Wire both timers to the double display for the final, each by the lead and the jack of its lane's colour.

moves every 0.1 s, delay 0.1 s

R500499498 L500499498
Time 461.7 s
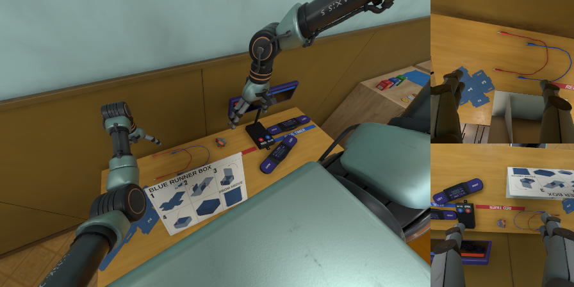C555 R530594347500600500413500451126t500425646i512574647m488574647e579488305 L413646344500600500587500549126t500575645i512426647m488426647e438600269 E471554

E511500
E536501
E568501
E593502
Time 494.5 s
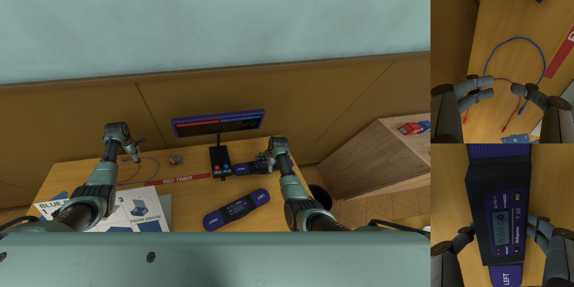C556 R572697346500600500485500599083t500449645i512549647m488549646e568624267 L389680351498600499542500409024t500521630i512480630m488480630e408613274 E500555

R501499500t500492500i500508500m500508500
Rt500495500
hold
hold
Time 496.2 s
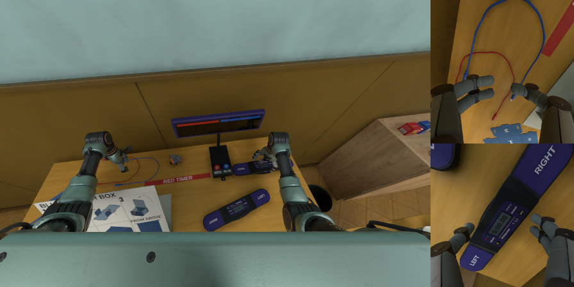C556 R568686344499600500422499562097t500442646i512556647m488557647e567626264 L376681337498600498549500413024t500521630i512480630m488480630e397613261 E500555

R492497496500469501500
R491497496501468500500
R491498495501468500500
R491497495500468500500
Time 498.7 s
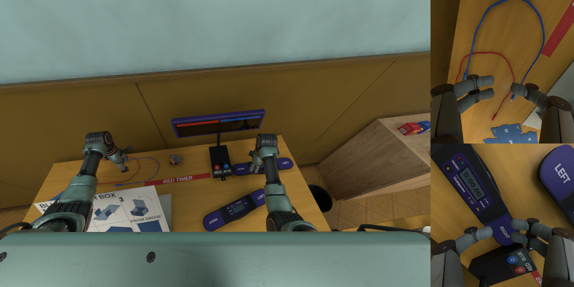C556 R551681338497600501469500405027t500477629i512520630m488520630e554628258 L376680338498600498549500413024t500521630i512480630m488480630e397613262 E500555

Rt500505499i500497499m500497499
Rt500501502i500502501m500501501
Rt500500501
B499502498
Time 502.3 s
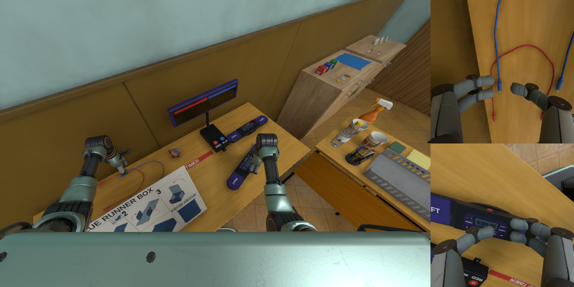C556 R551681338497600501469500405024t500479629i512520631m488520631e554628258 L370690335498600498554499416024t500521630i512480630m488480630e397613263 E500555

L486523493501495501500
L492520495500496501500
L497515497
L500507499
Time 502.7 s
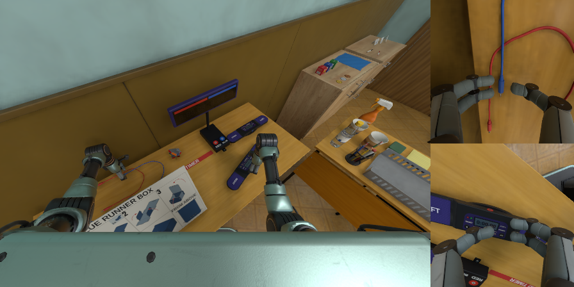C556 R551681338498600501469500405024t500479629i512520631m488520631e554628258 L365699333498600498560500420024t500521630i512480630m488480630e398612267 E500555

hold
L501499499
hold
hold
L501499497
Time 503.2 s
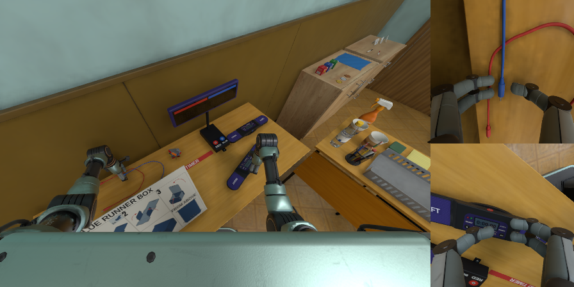C556 R551681338498600501469500405024t500479629i512520631m488520631e554628258 L365701332498600498560500420024t500521630i512480630m488480630e399612267 E500555

L503499495
L504500494
L505500493
L506500491
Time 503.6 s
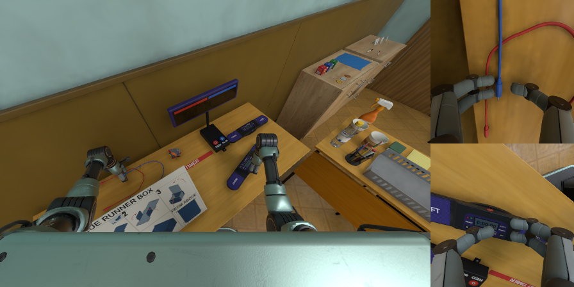C556 R551681338497600501469500405024t500479629i512520631m488520631e554628258 L366702331498600498560500420024t500521630i512480630m488480630e398613264 E500555

L507499490
L507499491
L506499492
hold
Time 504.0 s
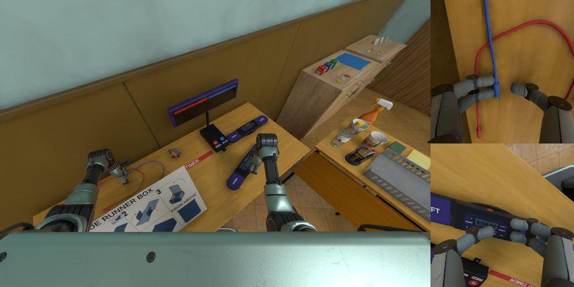C556 R551681338497600501469500405024t500479629i512520631m488520631e554628258 L368702328498600498560500420024t500521630i512480630m488480631e398615259 E500555

L500498499
L498499502
L497499504
hold
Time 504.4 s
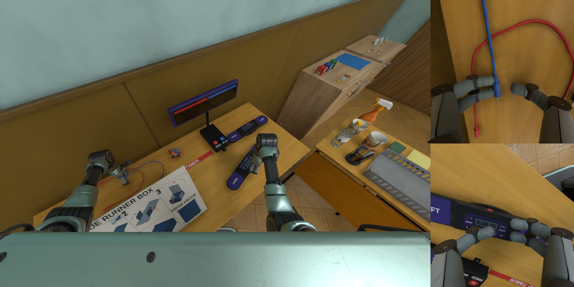C556 R551681338497600501469500405024t500479629i512520631m488520631e554628258 L368702328498600498560500420024t500521630i512480630m488480631e398614260 E500555

hold
L501498499501500500500
hold
hold
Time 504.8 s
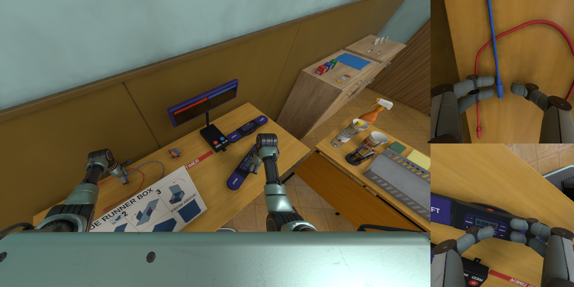C556 R551681338497600501469500405024t500479629i512520631m488520631e554628258 L368702328498600499560500420024t500521630i512480630m488480631e398614260 E500555

L501499500500499500500
L500500500500496500500
L500501501500493500500
L500502501500491500500
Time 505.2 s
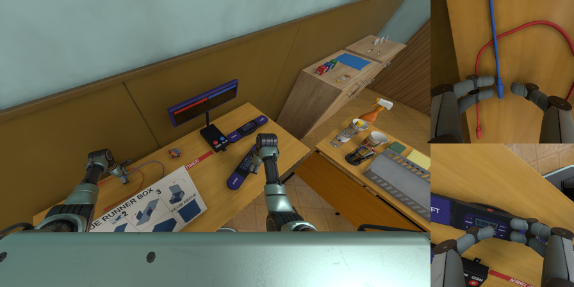C556 R551681338497600501469500405024t500479629i512520631m488520631e554628258 L368702328498600499563500422024t500521630i512480630m488480631e398614261 E500555

L500502501500491500500
L500501500
L500501500t500495500i500504500m500504500
Lm500505500
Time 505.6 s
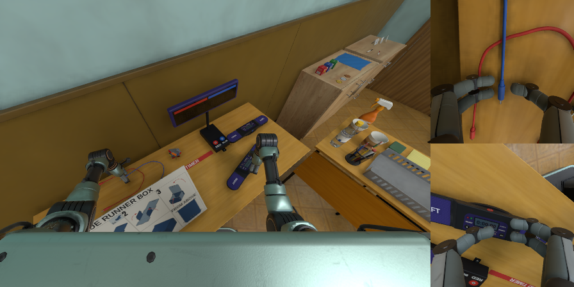C556 R551681338497600501469500405024t500479629i512520631m488520631e553628258 L367703329498600498570500429024t500521629i512481630m488480630e398614263 E500555

L501500499t500495500i500504500m500505500
Lt500497500i500504500m500505500
Li500504500m500505500
Lt500498501i500504501
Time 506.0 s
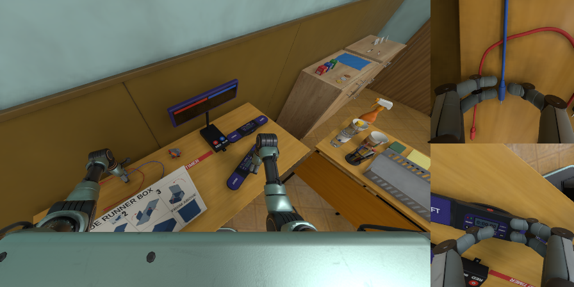C556 R551681338497600501469500405024t500479629i512520631m488520631e554628258 L367703329498600498570500429013t500516629i512485630m488486630e398614263 E500555

Lt500497501i500504501m500505501
Lt500496500i500504500m500505500
Lt500501500i500505500m500501500
Li500505500m500499500
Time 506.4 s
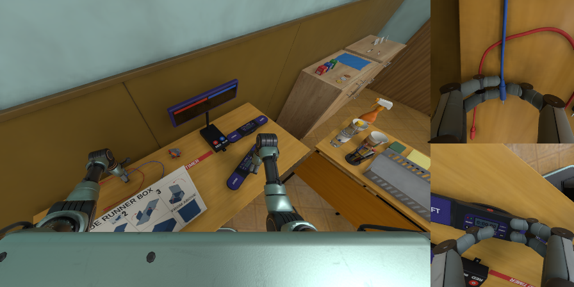C556 R551681338497600501469500405024t500479629i512520631m488520631e553628258 L367703330498600499570500428006t500513630i512490630m488490631e398614263 E500555

L501499499t500498499i500501500m500502499
Lt500495498i500501499m500504498
L501500499t500493497i500502498m500506498
hold
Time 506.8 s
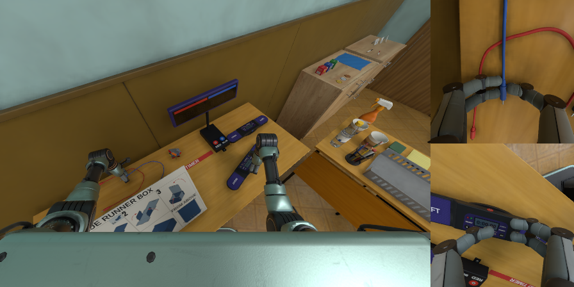C556 R551681338497600501469500405024t500479629i512520631m488520631e554628258 L367703329498600498570500428005t500513629i512491630m488490631e399614263 E500555

Lm500505498
hold
hold
L500493498t500493497i500505498m500507497
L499487497t500492496
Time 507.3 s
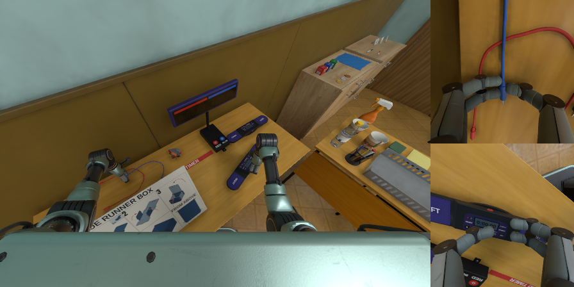C556 R551681338497600501469500405024t500479629i512520631m488520631e553628258 L367703329498600498570500428005t500513629i512491630m488491631e398614263 E500555

L498481496i500505497
L498478495499500499500i500506497
L498471494499501498500
L498465493499502498500
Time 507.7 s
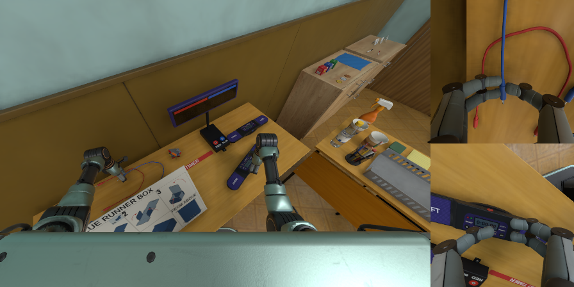C556 R551681338497600501469500405024t500479629i512520631m488520631e554628258 L366695328499600498570499428004t500512629i512491630m488491631e394613257 E500555

L501457491499503498500
L505449488498505497500
L511446486498508497500
L517446487499511498500
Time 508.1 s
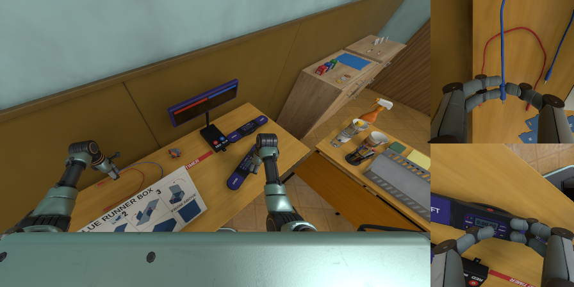C556 R551681338497600500469500405024t500479629i512520631m488520631e554628258 L367677324502600496565496424004t500512629i512491630m488491631e384606249 E500555

L523447489501514500500
L529448491503516501500
L535452494505518502500
L538455497507520503500
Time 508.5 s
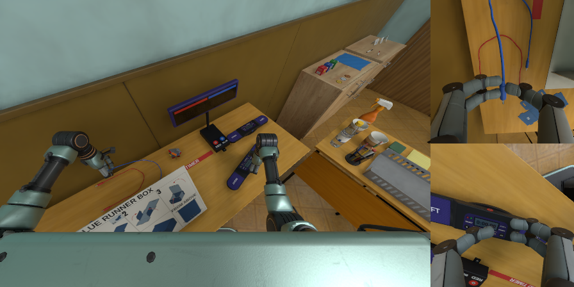C556 R551681338497600500469500405024t500479629i512520631m488520631e554628258 L377656320500600498548498412004t500512629i512491630m488491631e374596241 E500555

L540460501510521503500
L540464504512521503500
L540467508514521502500
L537472511515520501500
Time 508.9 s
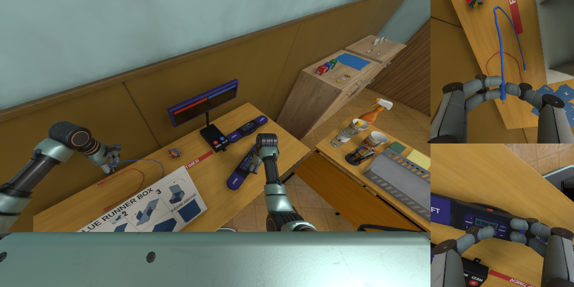C556 R551681338498600500469500405024t500479629i512520631m488520631e554628258 L393640322496599514520514403004t500512629i512491630m488491631e369588239 E500555

L536474513516520500500
L536476515518519500500
L535477517519518498500
L535479518519517497500
